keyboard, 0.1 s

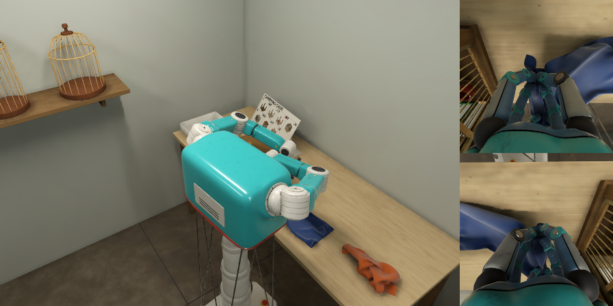R 177 1234 1352, 1 100 0, 21 0 98, 4, tips 0 -3 123, 6 0 123, 0 14 121, -13 0 123. L 268 1234 1426, 0 100 0, 98 0 -21, 5, tips 0 8 122, 9 0 121, 0 -10 123, -10 0 123. Base. Camera 1353, -1 59 81, 100 2 0

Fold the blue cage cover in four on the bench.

R> a3 r10 w4 x3 L> a2 r9 w3 x5
